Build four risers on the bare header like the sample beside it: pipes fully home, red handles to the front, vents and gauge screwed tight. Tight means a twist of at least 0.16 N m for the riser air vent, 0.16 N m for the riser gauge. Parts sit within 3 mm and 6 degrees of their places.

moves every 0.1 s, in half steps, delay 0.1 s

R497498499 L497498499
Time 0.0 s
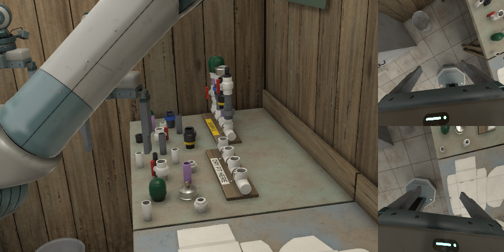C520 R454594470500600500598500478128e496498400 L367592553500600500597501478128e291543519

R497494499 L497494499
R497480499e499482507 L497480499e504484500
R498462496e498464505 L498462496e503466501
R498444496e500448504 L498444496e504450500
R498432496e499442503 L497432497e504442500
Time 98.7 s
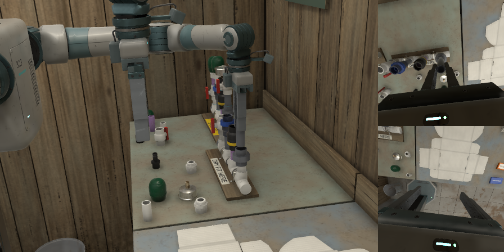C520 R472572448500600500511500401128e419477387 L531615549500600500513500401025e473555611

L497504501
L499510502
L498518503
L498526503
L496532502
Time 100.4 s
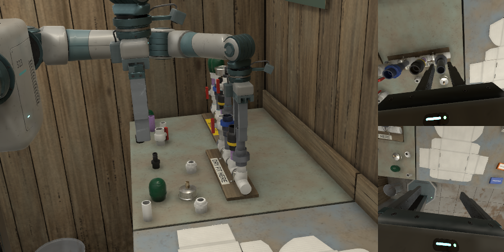C520 R472572448500600500511500401128e419477387 L531623549500600500513500401043e473559611

L496452502
L498418503
L493380512e502434504
L483364525e495424516
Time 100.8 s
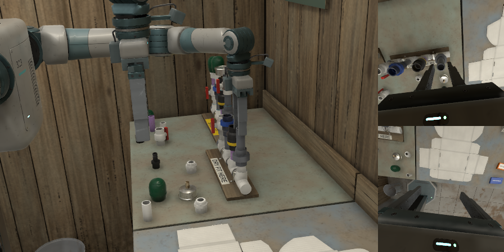C520 R472572448500600500511500401128e419477387 L531616549500600500513500401043e473556611

L462386561e481438553
L440428599
L426480628
L419520640
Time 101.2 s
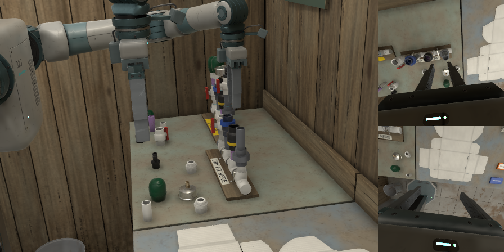C520 R472572448500600500511500401128e419476387 L527597556501600500513500401043e470545619

L417542644
L416550641e410534628
L416552641e402530621
L415552640e395528615
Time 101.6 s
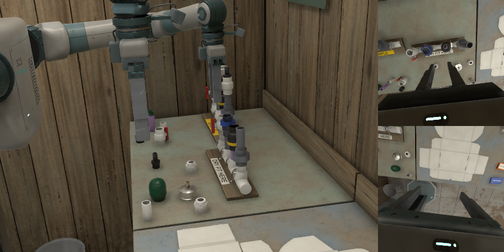C520 R472572449500600500511500401128e420476387 L514602580501600500513500401043e457550642

L416550641e391524605
L416552641
L416552641
L416550641
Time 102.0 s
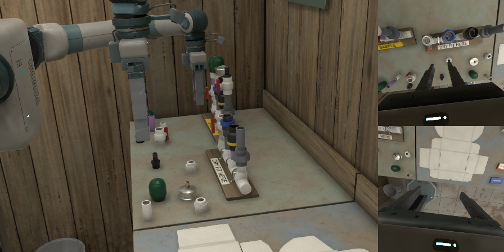C520 R472572449500600500511500401128e419477387 L500611603501600500513500401043e438554661

L415550640
L417550639
L417550639
L417548639
